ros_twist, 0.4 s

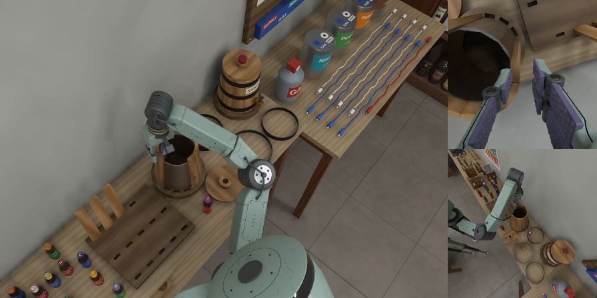R 704 93 223, -1 9 -100, -19 98 9, 27. Base. Camera -23 193 1496, 46 -21 -86, -33 -94 6

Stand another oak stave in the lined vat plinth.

twist: {linear: {x: -0.014, y: 0.063, z: 0.004}, angular: {x: 0.01, y: 0.03, z: -1.90}}
gripper: {position: 0.027}
cmd_vel: {linear: {x: 0.000, y: 0.000}, angular: {z: 0.000}}
